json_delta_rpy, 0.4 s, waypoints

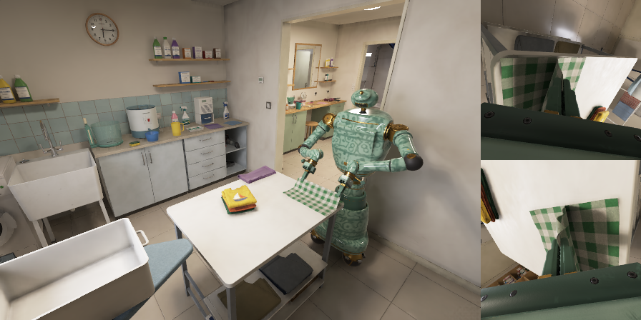R 528 -121 875, 64 0 -77, -77 -1 -64, 2. L 524 150 877, 65 -1 -76, 76 0 65, 2. Base. Camera 1729 707 1637, -56 -73 -40, -79 62 -2

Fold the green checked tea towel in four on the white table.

{"right": {"position": {"x": -17.2, "y": -0.4, "z": -24.5}, "rotation": {"roll": -0.2, "pitch": -2.1, "yaw": 0.0}}, "left": {"position": {"x": -17.9, "y": -0.1, "z": -24.6}, "rotation": {"roll": -0.3, "pitch": -1.9, "yaw": 0.0}, "grip": 0.01}, "base": {"forward": 0.2, "left": 0.0, "turn_left": 0.0}}
